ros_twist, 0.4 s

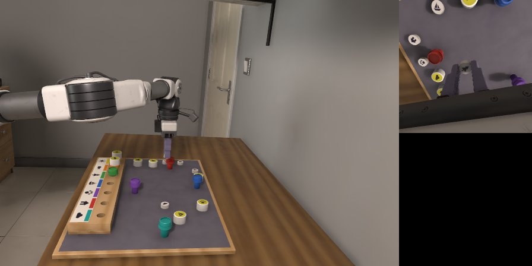R 799 62 98, 2 0 -100, -25 -97 0, 21. Base. Camera 478 -851 459, 41 87 -28, 91 -41 9

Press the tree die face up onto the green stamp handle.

twist: {linear: {x: -0.226, y: -0.015, z: 0.006}, angular: {x: 0.00, y: 0.00, z: 0.00}}
gripper: {position: 0.000}
cmd_vel: {linear: {x: 0.000, y: 0.000}, angular: {z: 0.000}}
